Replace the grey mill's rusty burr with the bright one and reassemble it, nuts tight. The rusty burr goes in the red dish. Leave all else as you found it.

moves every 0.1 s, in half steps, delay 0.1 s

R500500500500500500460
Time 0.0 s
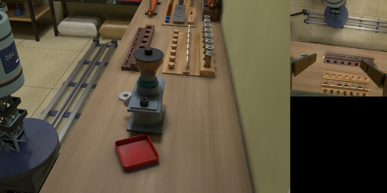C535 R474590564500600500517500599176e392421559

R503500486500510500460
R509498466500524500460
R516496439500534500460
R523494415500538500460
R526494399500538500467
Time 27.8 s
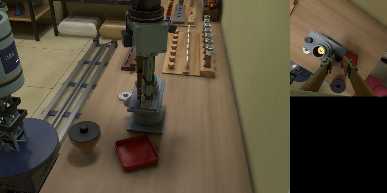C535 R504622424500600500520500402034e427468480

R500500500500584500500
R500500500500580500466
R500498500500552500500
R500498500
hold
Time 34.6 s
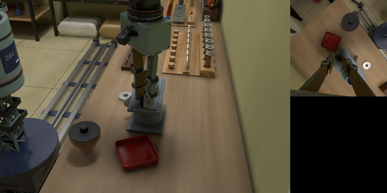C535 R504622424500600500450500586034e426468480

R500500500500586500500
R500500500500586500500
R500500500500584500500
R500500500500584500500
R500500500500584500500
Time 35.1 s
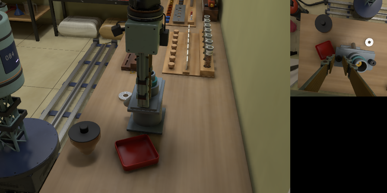C535 R504622424500600500524500597034e426468480

R500500500500586500500
R500500500500586500500
R500500500500584500500
R500500500500584500500
R500500500500586500500
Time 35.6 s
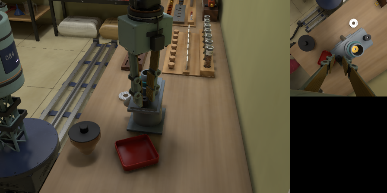C535 R504622424500600500585500553034e426468480

R500502500500586500500
R500500500500584500500
R500500500500584500500
R500500500500586500500
R500500500500586500500
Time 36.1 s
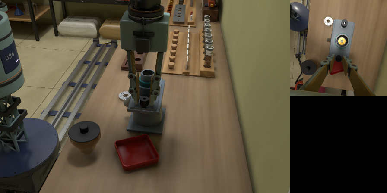C535 R504622424500600500598500479034e427468480

R500500500500584500500
R500500500500584498500
R500500500500584498500
R500500500500586500500
R500500500500586500500
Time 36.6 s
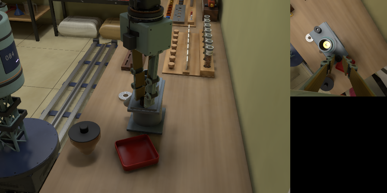C535 R504622424500600500556500417034e426468480

R500502500500584500500
R500500500500584500500
R500498500500584500500
R500500500500580500466
R500498500500552500500
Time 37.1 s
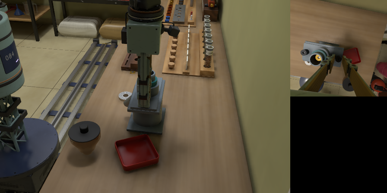C535 R504622424500600500482500402034e426468480

hold
R500498500
hold
hold
hold
hold
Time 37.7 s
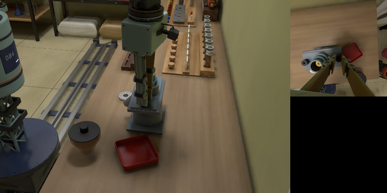C535 R504622424500600500460500408023e426468480

hold
hold
R500496500
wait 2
R500494500500484500500
R500490500500466500500
R500490500500442500500
R500490500500424500500
R500490500500416500500
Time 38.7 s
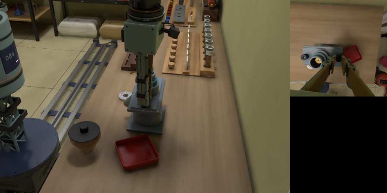C535 R504622424500600500482500402023e426468480

R500490500500414500500
R500490500500414500500
R500490500500414500500
R500490500500414500500
R500490500500414500500
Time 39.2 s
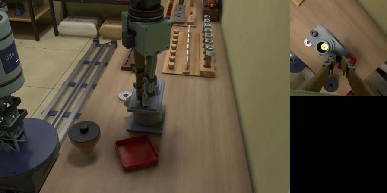C535 R504622424500600500556500417023e426468480

R500490500500416500500
R500490500500416500500
R500490500500414500500
R500490500500414500500
R500490500500414500500
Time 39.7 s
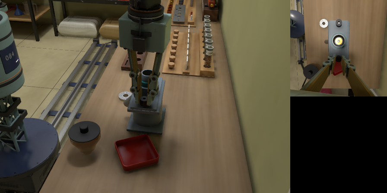C535 R504622424500600500598500480023e426468480

R500490500500414500500
R500490500500414500500
R500490500500414500500
R500490500500414500500
R500490500500414500500
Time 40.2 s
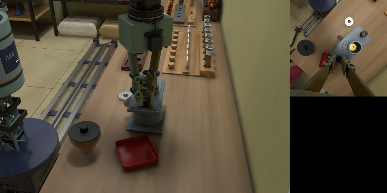C535 R504622424500600500584500554023e426468480

R500490500500414500500
R500490500500414500500
R500490500500414500500
R500500500500414500500
R500506500500416500500
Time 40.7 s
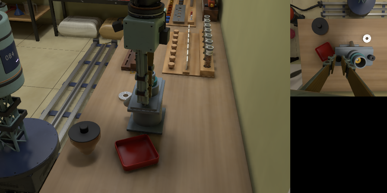C535 R504620424500600500522500598023e426467480

R500502500500422500500
R500502500500450500500
R498502500500480500500
hold
R500500500
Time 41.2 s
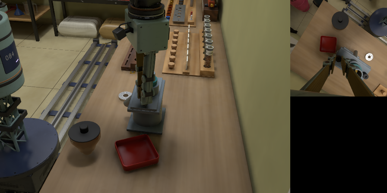C535 R504621424500600500469500595023e426467480

hold
hold
hold
R500502500
hold
hold
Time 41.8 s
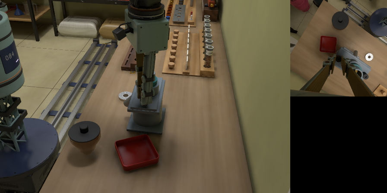C535 R504621424500600500469500595023e426467480

hold
R500482500
R496464502500502500500
R482456505500512500500
R464466509500526500500
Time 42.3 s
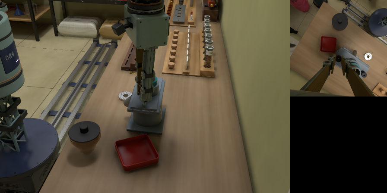C535 R503616425500600500470500596023e425466481

R441492512502532500500
R427520513502534500500
R421546515502534502500
R425558515500534502500
R439574512500532502500
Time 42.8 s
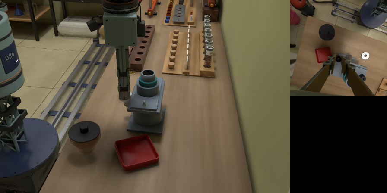C535 R487620428501600500499500600023e417457482

R454590508500532502500
R464604509502534504500
R468604509500534502500
R474592507500532500500
R482572505500532500500
